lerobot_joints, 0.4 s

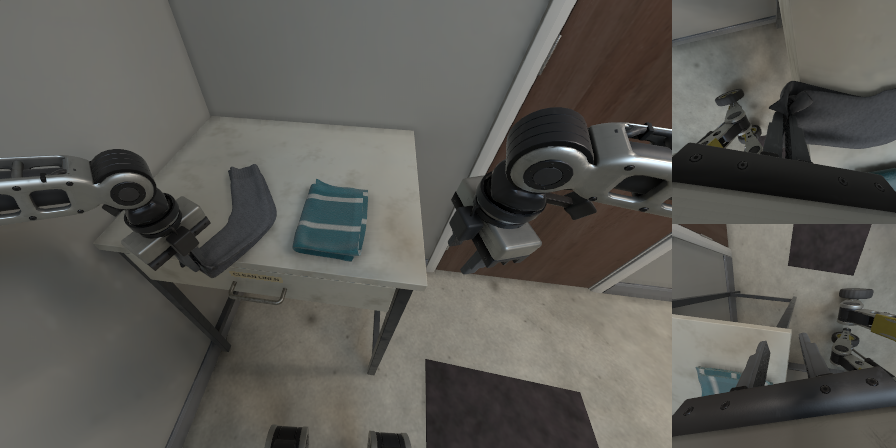R joints 82 54 -87 126 76 -89 150, 374 -186 236, 13 -2 -99, -97 -22 -13, 40. L joints 89 67 -109 116 79 -68 111, 385 283 158, 5 -3 -100, 87 -50 6, 6. Torso joints 412. Base. Head 3 49. Camera 119 4 587, 66 3 -75, 5 -100 0
{"right_j1.pos": 82.0, "right_j2.pos": 53.8, "right_j3.pos": -87.0, "right_j4.pos": 126.5, "right_j5.pos": 76.5, "right_j6.pos": -88.6, "right_j7.pos": 150.1, "right_grip.pos": 36, "left_j1.pos": 88.6, "left_j2.pos": 66.7, "left_j3.pos": -109.3, "left_j4.pos": 115.7, "left_j5.pos": 78.8, "left_j6.pos": -68.5, "left_j7.pos": 111.3, "left_grip.pos": 5, "t1.pos": 411.9, "forward.pos": 0.0, "left.pos": 0.0, "turn_left.pos": 0.0, "pan.pos": 2.9, "tilt.pos": 48.7}

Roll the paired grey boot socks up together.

{"right_j1.pos": 82.0, "right_j2.pos": 53.8, "right_j3.pos": -86.9, "right_j4.pos": 126.6, "right_j5.pos": 76.5, "right_j6.pos": -88.6, "right_j7.pos": 150.2, "right_grip.pos": 36, "left_j1.pos": 90.9, "left_j2.pos": 57.3, "left_j3.pos": -108.1, "left_j4.pos": 107.5, "left_j5.pos": 88.9, "left_j6.pos": -83.6, "left_j7.pos": 109.7, "left_grip.pos": 0, "t1.pos": 411.9, "forward.pos": -0.3, "left.pos": 0.0, "turn_left.pos": 0.0, "pan.pos": 2.9, "tilt.pos": 48.7}
